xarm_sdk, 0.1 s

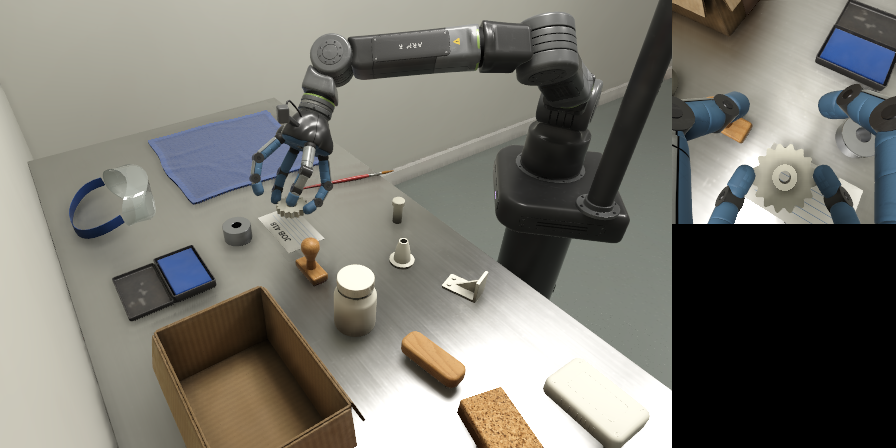R 549 489 108, 20 67 -71, 53 -69 -50, 75, tips 0 -45 147, 45 0 146, 1 46 147, -45 0 147. Camera 314 1161 596, 17 -77 -61, -98 -21 -1
arm.set_servo_cartesian([549.5, 489.0, 108.4, -144.9, -29.7, 18.5])
arm.set_gripper_position(425)
arm.move_thumb(0.0, -45.0, 146.7)
arm.move_index(44.7, 0.0, 146.3)
arm.move_middle(0.6, 46.0, 146.7)
arm.move_ring(-45.5, -0.5, 146.6)

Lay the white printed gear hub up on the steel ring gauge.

arm.set_servo_cartesian([613.2, 475.4, 108.6, -144.8, -29.9, 7.0])
arm.set_gripper_position(339)
arm.move_thumb(0.0, -44.6, 146.8)
arm.move_index(45.0, 0.0, 146.3)
arm.move_middle(-5.3, 36.9, 145.7)
arm.move_ring(-37.6, 5.3, 145.4)
